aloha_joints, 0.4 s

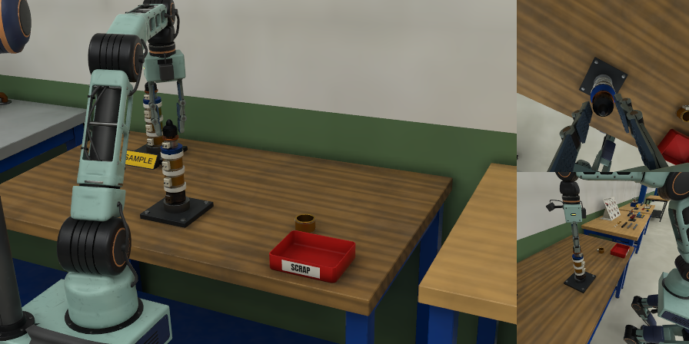R joints -12 27 8 65 -4 88 -22, 548 162 243, 0 0 -100, 66 -75 0, 44. Torso joints 218. Base. Camera -905 -821 818, 82 42 -38, 44 -90 -4
[-0.214, 0.464, 0.143, 1.140, -0.063, 1.539, -0.377, 0.32, 0.218, 0.000, 0.000, 0.000]

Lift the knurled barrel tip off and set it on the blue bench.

[-0.313, 0.462, -0.014, 1.139, 0.004, 1.538, 0.482, 0.32, 0.218, 0.000, 0.000, 0.000]
